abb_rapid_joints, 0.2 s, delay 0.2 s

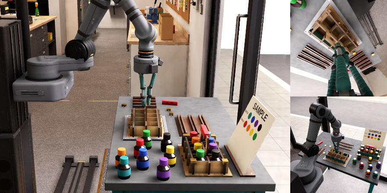R joints -19 36 19 126 -8 41 62, 486 -22 119, 1 3 -100, -100 1 0, 11. Torso joints 807. Base. Camera 442 -1533 620, 3 95 -30, 100 -2 2
MoveAbsJ [-19.2,35.7,18.7,126.1,-8.0,41.0,61.5], vmax, fine, tool0;
g_MoveTo 11.0;
Set_torso [806.5];
Set_base [0.0,0.0,0.0];

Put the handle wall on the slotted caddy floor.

MoveAbsJ [-19.5,36.0,20.1,126.7,-7.3,38.7,62.0], vmax, fine, tool0;
g_MoveTo 0.0;
Set_base [0.0,0.1,0.0];
